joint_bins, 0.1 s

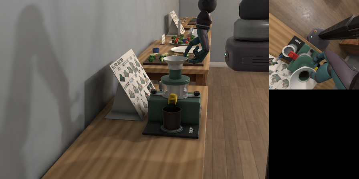R joints 98 31 58 139 139 -26 -6, 303 -175 302, 72 4 -69, -69 7 -72, 20, tips 15 29 124, 23 65 125, 7 64 125, -10 42 63, -22 40 57. Torso joints 841. Base. Camera 198 1226 603, 23 -92 -30, -97 -24 -3

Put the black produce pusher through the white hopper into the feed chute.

129 127 133 126 132 124 128 53 128 128 128 128 128 128 128 128 128 128 128 128 128 128 128 128 128 128 128
